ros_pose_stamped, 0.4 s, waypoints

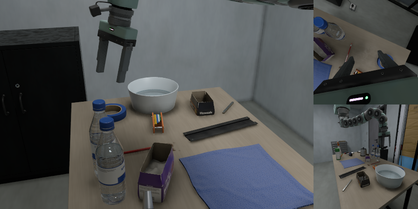R 712 274 992, -2 24 -97, 81 58 13, 80. Base. Camera -131 337 1284, 88 -21 -43, -24 -97 -1
pose: {position: {x: 0.7123, y: 0.2743, z: 0.9924}, orientation: {x: -0.449, y: -0.885, z: -0.104, w: 0.065}}
gripper: {position: 0.0798}
base: {forward: 0.0000, left: 0.0000, turn_left: 0.000}

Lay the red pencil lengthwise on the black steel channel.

pose: {position: {x: 0.6733, y: 0.2429, z: 0.9558}, orientation: {x: -0.520, y: -0.791, z: -0.208, w: 0.246}}
gripper: {position: 0.0338}
